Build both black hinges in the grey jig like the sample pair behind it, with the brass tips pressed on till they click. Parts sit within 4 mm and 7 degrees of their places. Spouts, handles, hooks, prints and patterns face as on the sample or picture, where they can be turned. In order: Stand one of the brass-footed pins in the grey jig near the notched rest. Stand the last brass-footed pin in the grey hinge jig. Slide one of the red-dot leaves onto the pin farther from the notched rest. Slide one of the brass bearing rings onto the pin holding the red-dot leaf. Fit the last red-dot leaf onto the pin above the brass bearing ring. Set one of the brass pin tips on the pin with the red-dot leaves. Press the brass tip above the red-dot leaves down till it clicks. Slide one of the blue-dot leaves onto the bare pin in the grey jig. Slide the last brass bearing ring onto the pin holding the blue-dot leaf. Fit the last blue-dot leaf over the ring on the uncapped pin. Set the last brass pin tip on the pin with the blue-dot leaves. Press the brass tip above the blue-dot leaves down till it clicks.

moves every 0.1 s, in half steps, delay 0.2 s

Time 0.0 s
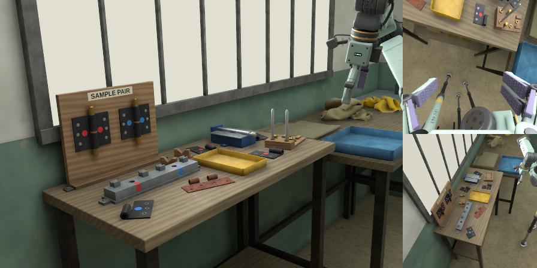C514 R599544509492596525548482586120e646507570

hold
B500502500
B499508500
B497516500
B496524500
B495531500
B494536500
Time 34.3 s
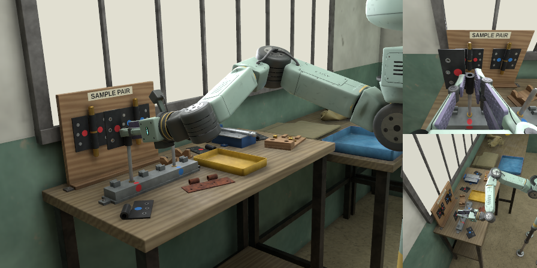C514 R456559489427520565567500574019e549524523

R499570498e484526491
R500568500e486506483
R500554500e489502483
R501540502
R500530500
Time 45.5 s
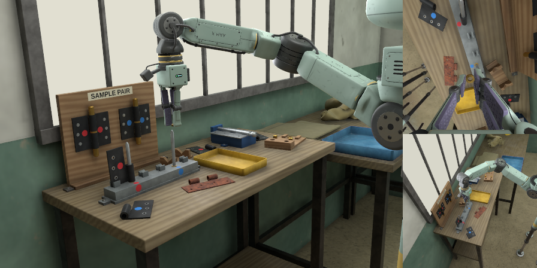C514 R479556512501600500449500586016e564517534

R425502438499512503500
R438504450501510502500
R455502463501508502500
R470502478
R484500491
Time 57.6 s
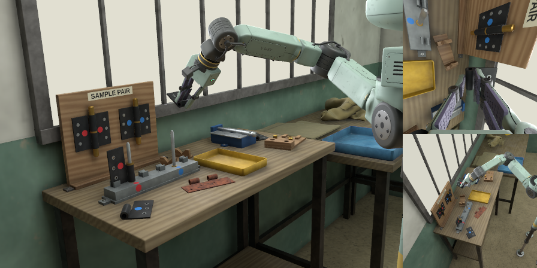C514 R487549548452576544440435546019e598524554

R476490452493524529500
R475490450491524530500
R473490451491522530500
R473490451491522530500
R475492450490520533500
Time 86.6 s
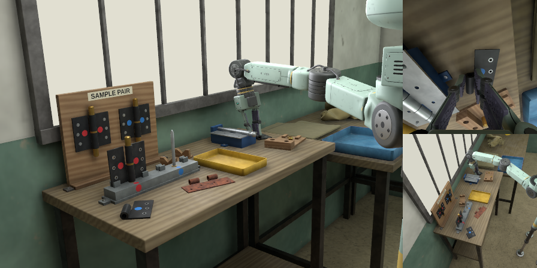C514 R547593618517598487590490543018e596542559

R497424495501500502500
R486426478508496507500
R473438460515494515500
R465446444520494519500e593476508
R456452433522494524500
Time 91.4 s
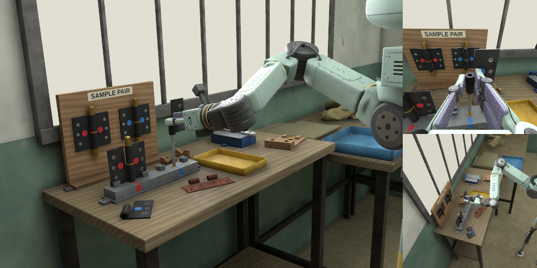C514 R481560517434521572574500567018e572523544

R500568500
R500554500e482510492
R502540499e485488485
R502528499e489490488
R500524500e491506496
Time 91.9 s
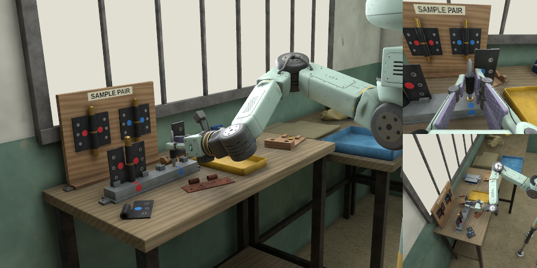C514 R481577517434520572574500568018e567530543

R500512500e496504500
hold
hold
hold
R500500500500500500511
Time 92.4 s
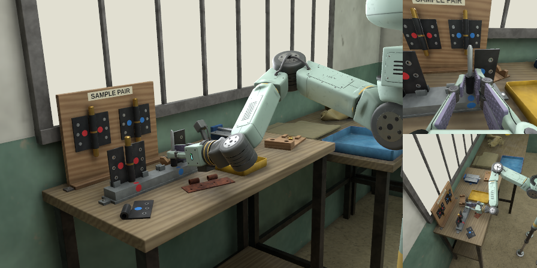C514 R481582517434521572574500568018e565529541

hold
hold
hold
hold
hold
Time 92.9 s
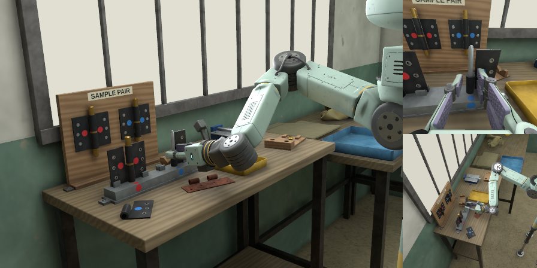C514 R481582517434521572574500568029e565530541

hold
hold
R512496489
R524490478501500497516
R532474483504498486500
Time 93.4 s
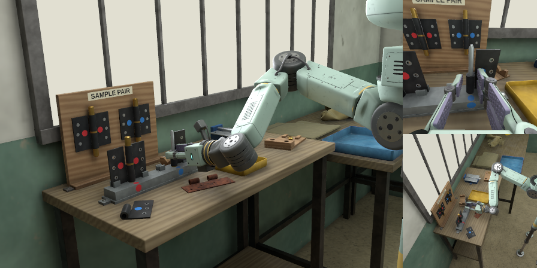C514 R482582516434521572574500567030e565530541

R532462496508494477500
R529454511510492469500
R525450521512490464500e563448516
R522450524512490464500e565478528
R525450525512488464500e565504535
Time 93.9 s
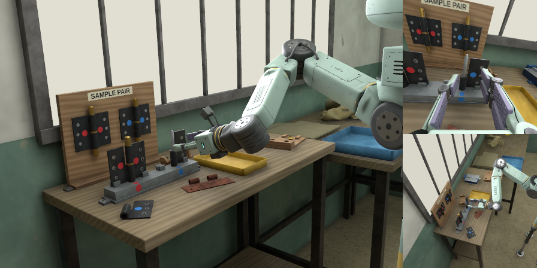C514 R489573515435528571569483570046e571521542

R526454527512486464500e564518538
R527458529511486466500e563510532
R529464532513486465500e557516528
R529468532513484465500e557508521
R531476536510484465500e563496516
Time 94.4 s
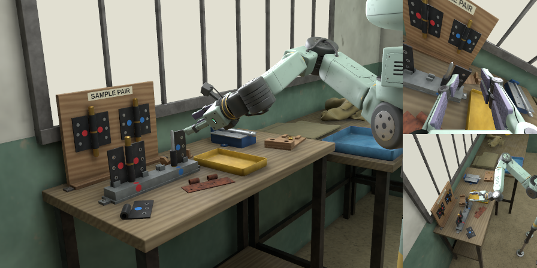C514 R496561522438542567550456574046e588520550

R534480536510484467500e561502515
R536484537511482466500e557520521
R536490537511480466500e559516516
R537492539510478467500
R538494541510478467500
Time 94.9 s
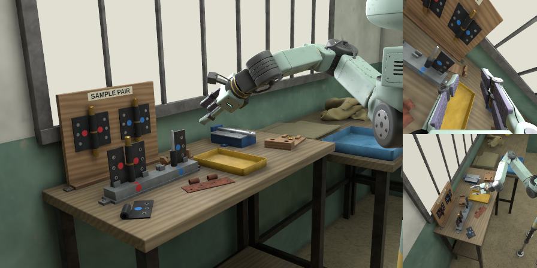C514 R505555531443554562521437575046e604523555

R539496542508478468500
R541500541508478468500
R542504543508476468500
R542506543508476468500
R543508545506476469500
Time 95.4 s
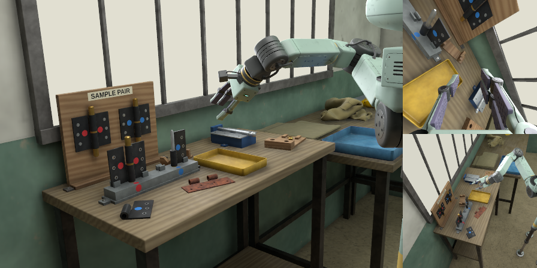C514 R515554541449565555487430570046e621523556

R542508543506474469500
R543508545507472471500
R543508545505472472500
R545508544505472472500
R544508542503472473500
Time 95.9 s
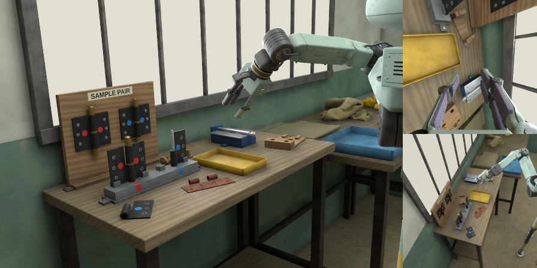C514 R527556553455575548453434559046e636526555

R542508543503470473500
R543508545503470473500
R546508546503470473500e528518496
R545508544503470476500
R542508543501470477500
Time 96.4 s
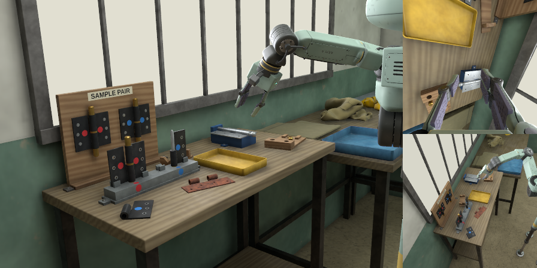C514 R538558565463584539425448541046e647529553

R543510545501468477500
R542510543501466477500e519500492
R542512543499466478500e516494491
R542510543499466478500
R541512541497466479500
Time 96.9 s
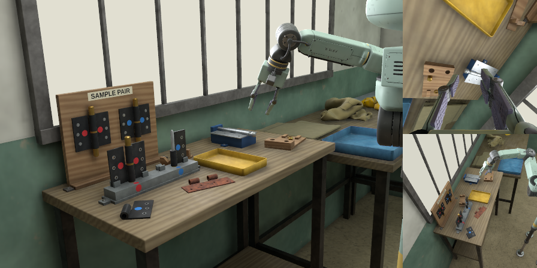C514 R550561576471591530407466515046e653533552

R541516541497466479500
R541518541498466480500
R540518540497466481500
R540520540495466482500
R537524539495464482500
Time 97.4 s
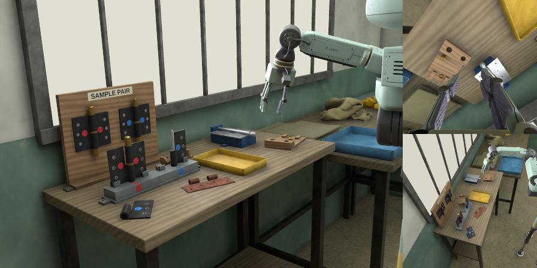C514 R560565587481596520402483486046e655534551

R536528537496464484500
R534534534494464485500
R534538534494462485500
R532542533492462486500
R531542531492464486500
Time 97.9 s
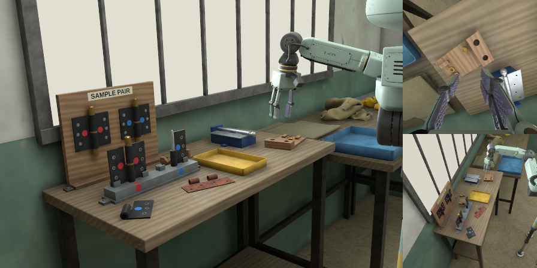C514 R570572597490599510410495456046e654537552

R526538527492470489500
R524534523492474490500
R519526517496480493500
R510516510498486496500
R505506504499492498500
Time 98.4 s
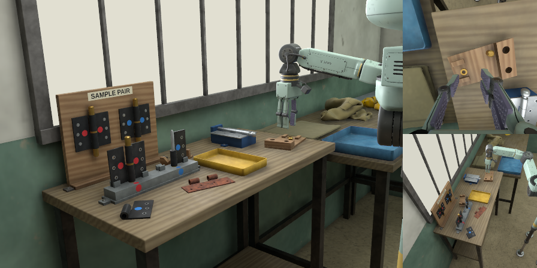C514 R577582604499600501426499432046e652542554

hold
R500500500
hold
hold
hold
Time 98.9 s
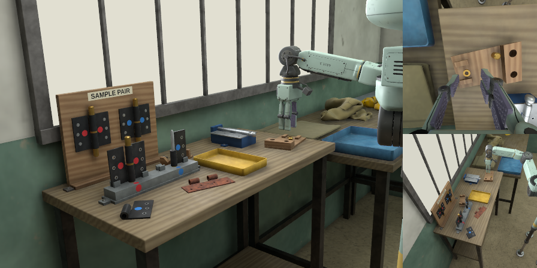C514 R578584605500600500430500429046e651542555

hold
R498512501500500500497
R499526503
R499534503
R499532503
R500528500
R499524498
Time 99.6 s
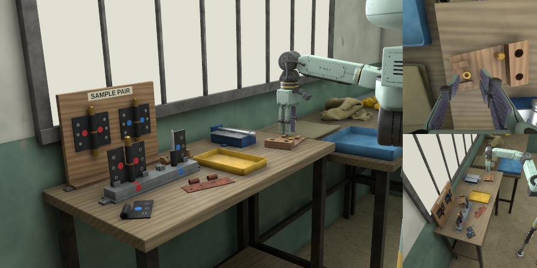C514 R578589605500600500430500429043e651545555

R500514500
R500504500
hold
R500500500500500500460
R500500500500502500460
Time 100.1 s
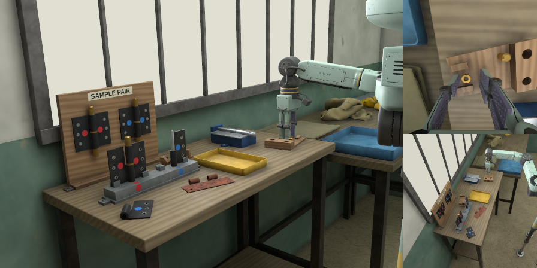C514 R578593605500600500430500429042e652547555

R500500500500500500460
R500500500500500500464
hold
hold
hold
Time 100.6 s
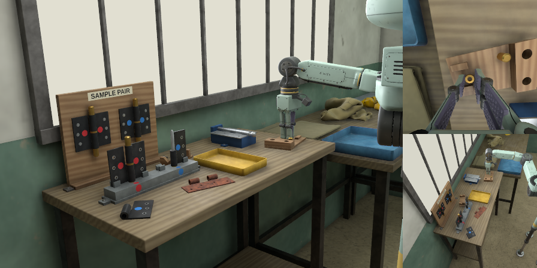C514 R578593605500600500429500429018e652547555

hold
hold
hold
hold
hold
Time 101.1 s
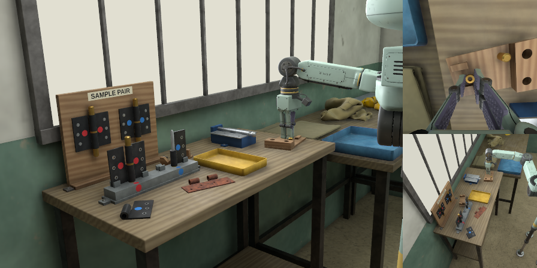C514 R578593605500600500429500429017e652547555

R500482500
R497464499
R487446489500502500500
R471440477500504500500e482456501
R449446457500510500500e475444500
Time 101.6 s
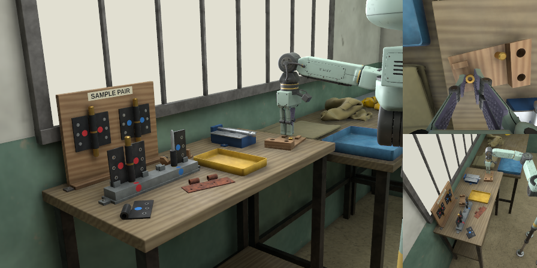C514 R578588605500600500429500429017e651545555

R429460441500514500500e465452503
R420472432500516500500e458470507
R417474432498516501500e450476509
R416472430498516501500
R420472432500514500500
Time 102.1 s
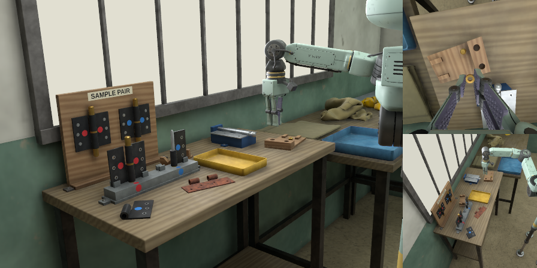C514 R562577591500600501422500437017e644534555

R417470432500514500500
R417472432498516501500
R416472430498516501500
R417472432500516500500
R418472433500516500500
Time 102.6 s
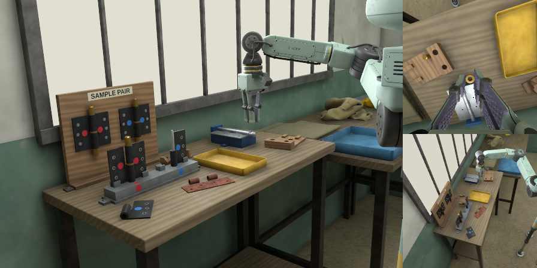C514 R540569574500600500414500449017e629527557

R417472432498516501500
R419472431499514503500e422488490
R417472432501516502500
R416474430501516502500
R417478432500516500500
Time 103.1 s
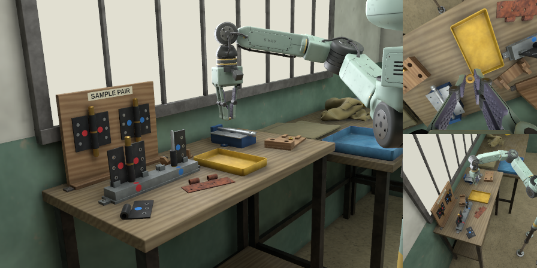C514 R516561554500600500407500463017e604521554

R417480432500514500500
R417484432501514502500
R416490430501516502500
R416498430501516502500
R425504438501514502500
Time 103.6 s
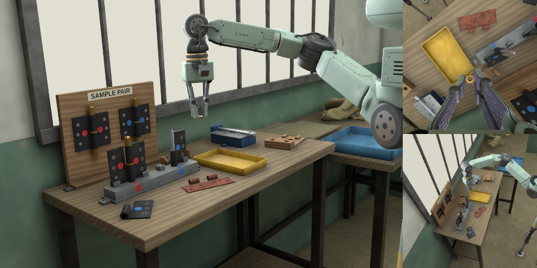C514 R496556537500600500403500475017e585518548

R438506450499512503500
R456504465498508501500
R471504477500504500500
R486502487
hold
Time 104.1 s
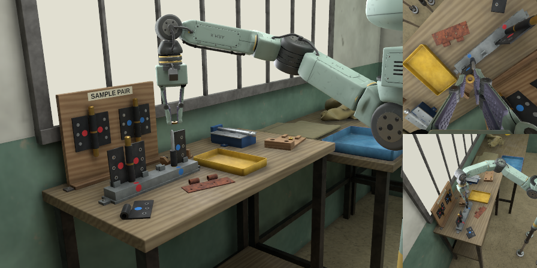C514 R480557524500600500401500486017e567518537

R500500500
hold
hold
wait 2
R500508491
R502516483498500501500
